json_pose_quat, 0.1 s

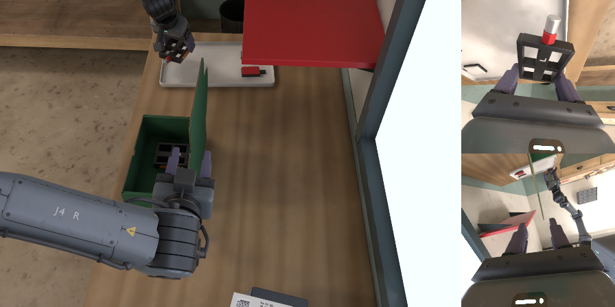R 411 -210 288, -11 97 -20, -99 -9 9, 45. L 225 389 69, 10 40 -91, -97 25 0, 71. Base. Camera 568 -713 937, -11 63 -77, 99 17 0
{"right": {"position": [0.411, -0.210, 0.288], "rotation": [0.400, -0.555, 0.542, 0.488], "gripper": 0.045}, "left": {"position": [0.225, 0.389, 0.069], "rotation": [0.165, -0.600, 0.772, 0.128], "gripper": 0.071}, "base": [0.000, 0.000, 0.000]}

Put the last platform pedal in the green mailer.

{"right": {"position": [0.412, -0.211, 0.288]}, "left": {"position": [0.231, 0.342, 0.084], "rotation": [0.172, -0.552, 0.807, 0.118], "gripper": 0.064}}
